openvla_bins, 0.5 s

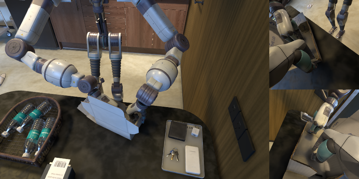R -121 165 1097, 14 78 61, 78 29 -55, 3, tips 22 41 153, 24 75 155, 9 54 92. L 33 179 1069, 32 75 58, 89 -3 -46, 0, tips 22 -47 151, 25 -72 152, 8 -61 84. Base. Camera 910, 0 -72 -70

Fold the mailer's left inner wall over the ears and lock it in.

128 128 128 128 128 128 39 128 128 128 128 128 128 128 128 128 129 136 138 125 135 122 0 130 128 127 128 128 128 128 128 128 128 128 128
